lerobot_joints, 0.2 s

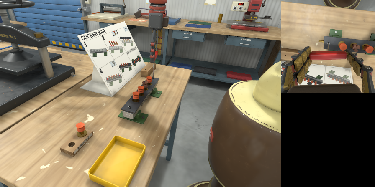R joints 23 3 27 104 -1 45 158, 481 -197 184, 0 -2 -100, 1 100 -2, 89. Torso joints 256. Camera 368 554 445, 19 -83 -53, -97 -24 2
{"j1.pos": 23.3, "j2.pos": 3.1, "j3.pos": 27.2, "j4.pos": 104.1, "j5.pos": -1.1, "j6.pos": 44.9, "j7.pos": 157.9, "grip.pos": 67, "t1.pos": 256.1}

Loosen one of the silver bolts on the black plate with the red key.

{"j1.pos": 23.2, "j2.pos": 3.3, "j3.pos": 27.3, "j4.pos": 103.9, "j5.pos": -1.2, "j6.pos": 45.0, "j7.pos": 166.6, "grip.pos": 58, "t1.pos": 256.1}
